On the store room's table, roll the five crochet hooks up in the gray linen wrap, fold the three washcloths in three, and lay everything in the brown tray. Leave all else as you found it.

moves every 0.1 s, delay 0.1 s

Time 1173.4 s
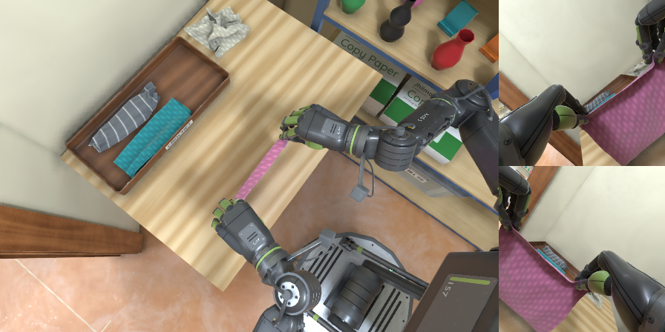C576 R521672315451585521422447534000t514541626i521554627m504553626r487547622l472549609e622675335 L491671277466585541555553435000t515459626i521449626m505451626r488453622l473452610e492667173

R492478507 L491478506499500499500
R492478506500501499500 L492479505
R493480505 L493480505499500500500
R494481504500500499500 L493481504499500500500
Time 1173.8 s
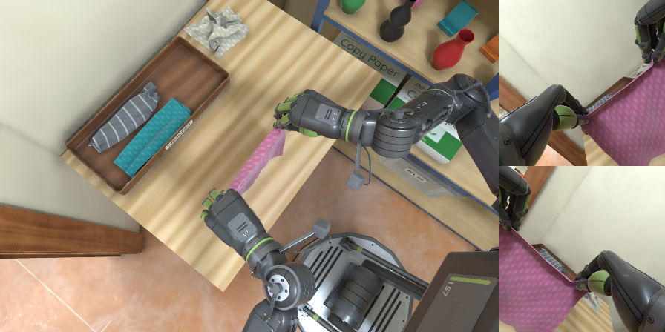C576 R517663318453586521422448535000t514541626i521554627m504553626r487547622l472549609e617670335 L488663280467586539555552434000t515459626i521449626m505451626r488453622l473452610e491661177

R495483504 L494483503499500499500
R496484503500500499500 L496485503
R497486503499500499500e494489501 L496486503
R497488502 L497488502
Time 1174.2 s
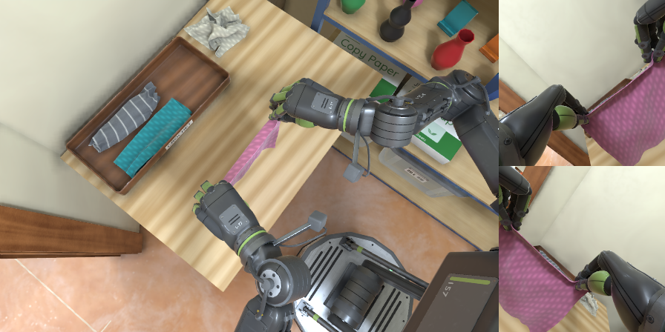C576 R515658319454586521421450535000t514541626i521554627m504553626r487547622l472549609e614667335 L486657281468586539556550434000t515459626i521449626m505451626r488453622l473452610e491658179

R499493501 L499492500
hold
hold
hold
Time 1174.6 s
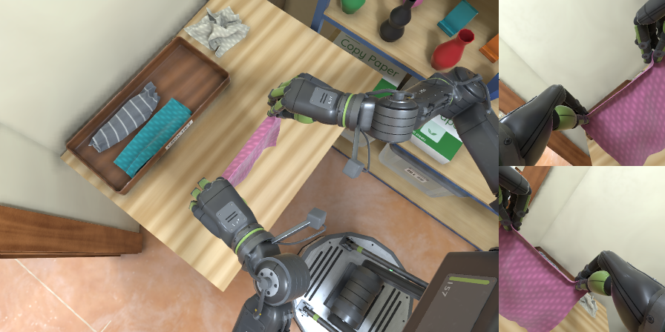C576 R514656320454587520421450535000t514541626i521554627m504553626r487547622l472549609e613665336 L485655282467586539556551434000t515459626i521449626m505451626r488453622l473452610e491657180

hold
hold
hold
hold
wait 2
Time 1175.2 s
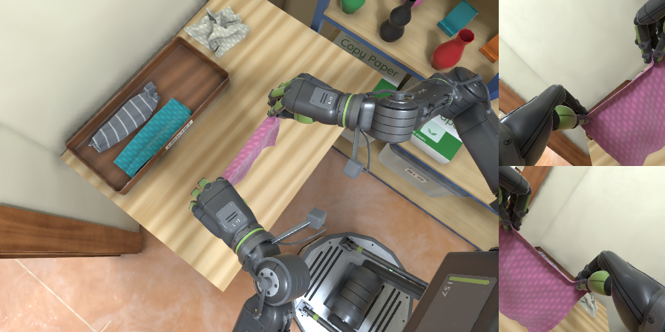C576 R514656320454587520421450535000t514541626i521554627m504553626r487547622l472549609e613665336 L485655282467586539556551434000t515459626i521449626m505451626r488453622l473452610e491657180

hold
hold
B503500500
B510501500
B521503500
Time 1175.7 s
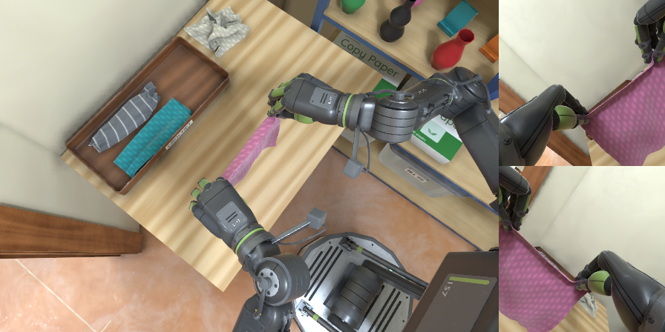C576 R514655320454586520421450535000t514541626i521554627m504553626r487547622l472549609e613665336 L485654282467586539555551434000t515459626i521449626m505451626r488453622l473452610e490657180

B532505500
B541506500
R496501501 B547507501
B552508501
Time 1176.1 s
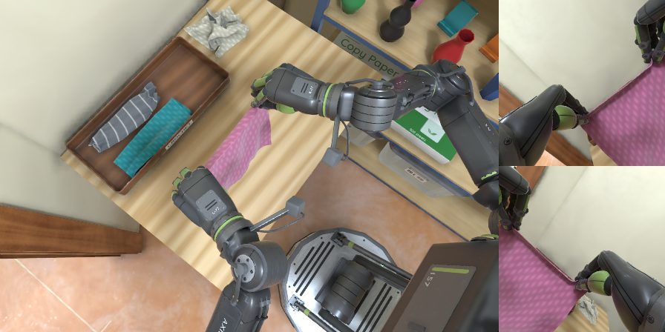C576 R503655326454586520421450535000t514541626i521554627m504553626r487547622l472549609e602665342 L474654288467586539555551434000t515459626i521449626m505451626r488453622l473452610e479657186

B553508501
B551507500
B547507500
L504497497500500500500 B542506500
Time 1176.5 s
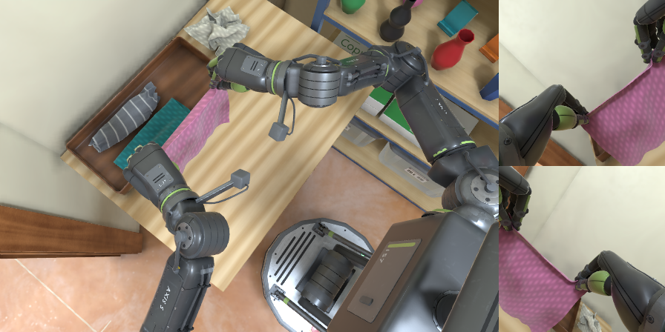C576 R482656337454587520421450535000t514541626i521554627m504553626r487547622l472549609e582665352 L453655299468586538556550434000t515459626i521449626m505451626r488453622l473452610e460657196

B533505500
B523503500
B512502500
hold
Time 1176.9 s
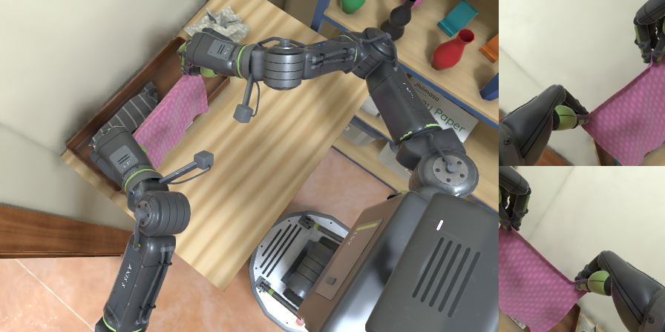C576 R469656344454587520421450535000t514541626i521554627m504553626r487547622l472549609e569665360 L440655305468587538556550434000t515459626i521449626m505451626r488453622l473452610e446657203

hold
hold
hold
hold
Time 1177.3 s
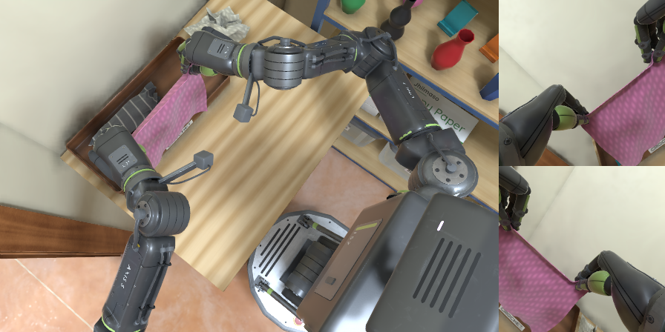C576 R470655343454586520421449535000t514541626i521554627m504553626r487547622l472549609e568665360 L441654305467586539556551434000t515459626i521449626m505451626r488453622l473452610e446657204

hold
hold
hold
hold
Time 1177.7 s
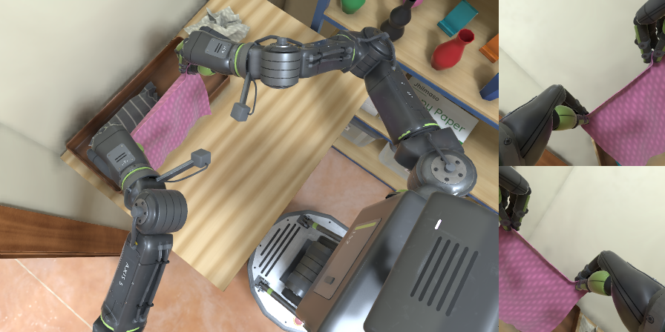C576 R469656344454587520421450535000t514541626i521554627m504553626r487547622l472549609e568665360 L440655306468587538556550434000t515459626i521449626m505451626r488453622l473452610e446657204

hold
hold
hold
hold
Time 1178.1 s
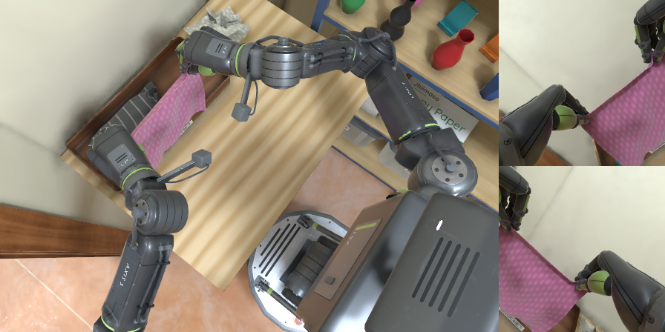C576 R469656344454587520421450535000t514541626i521554627m504553626r487547622l472549609e568665360 L440655305468586538556550434000t515459626i521449626m505451626r488453622l473452610e446657204

L501499499
R501499499
hold
hold
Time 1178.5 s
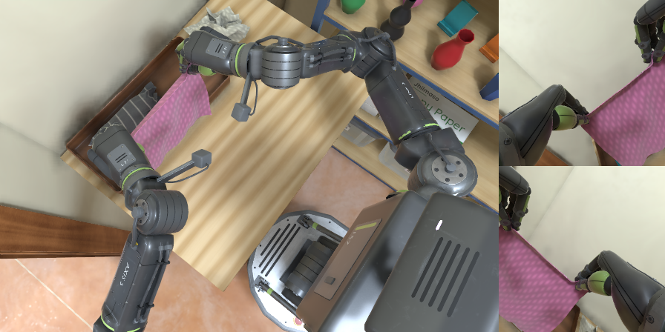C576 R469656344454587520421450535000t514541626i521554627m504553626r487547622l472549609e568665360 L440655306468586538556550434000t515459626i521449626m505451626r488453622l473452610e446657204

hold
R497499499 L497499499
R494499499500501500500 L493499500500501500500
R491499499500502500500 L489499500
